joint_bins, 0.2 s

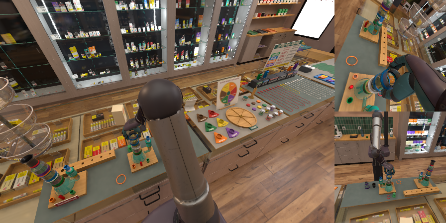R joints -11 32 -15 101 -120 -51 70, 534 104 246, 0 0 -100, 39 92 0, 47, tips 15 15 124, 24 77 125, 6 77 125, -10 43 56, -22 42 51. Torso joints 933. Base. Camera 20 120 866, 68 -31 -66, -41 -91 0

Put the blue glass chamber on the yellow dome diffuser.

128 129 128 128 129 129 126 86 128 128 128 128 128 128 128 128 128 128 128 128 128 128 128 128 128 128 128
